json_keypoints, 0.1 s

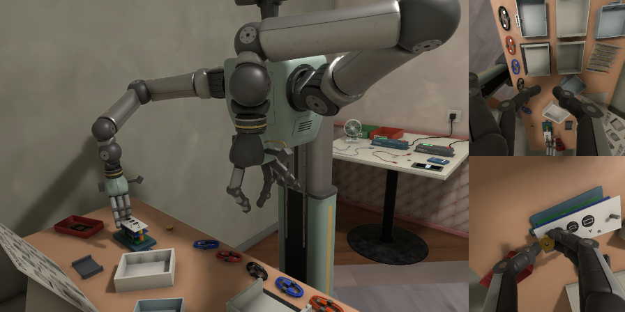R 487 -340 94, -1 -1 -100, 18 98 -1, 17, tips 0 -17 145, 23 11 144, 0 17 147, -23 81 144. L 414 323 345, 1 1 -100, 100 0 1, 18, tips 0 18 145, 23 -103 129, 0 -17 147, -23 -103 129. Base. Camera 814 805 645, -57 -76 -30, -79 61 -5
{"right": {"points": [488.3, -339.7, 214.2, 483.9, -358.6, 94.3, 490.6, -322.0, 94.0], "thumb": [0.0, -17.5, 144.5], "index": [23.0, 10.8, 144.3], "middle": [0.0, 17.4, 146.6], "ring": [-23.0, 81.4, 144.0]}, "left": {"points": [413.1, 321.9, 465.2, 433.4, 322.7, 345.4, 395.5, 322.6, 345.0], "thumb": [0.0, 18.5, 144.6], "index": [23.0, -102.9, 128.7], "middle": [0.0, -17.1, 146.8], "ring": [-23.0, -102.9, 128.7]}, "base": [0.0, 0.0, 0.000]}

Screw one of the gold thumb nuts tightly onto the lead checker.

{"right": {"points": [485.9, -341.6, 214.3, 477.8, -351.3, 94.5, 491.8, -333.9, 94.2], "thumb": [0.0, -8.7, 141.1], "index": [23.0, 9.3, 143.7], "middle": [0.0, 8.6, 143.2], "ring": [-23.0, 80.9, 144.2]}, "left": {"points": [413.1, 322.1, 465.3, 433.7, 322.9, 345.6, 395.4, 322.8, 345.1], "thumb": [0.0, 18.5, 144.5], "index": [23.0, -102.5, 128.3], "middle": [0.0, -17.8, 146.4], "ring": [-23.0, -102.5, 128.3]}, "base": [-0.1, 0.1, 0.000]}
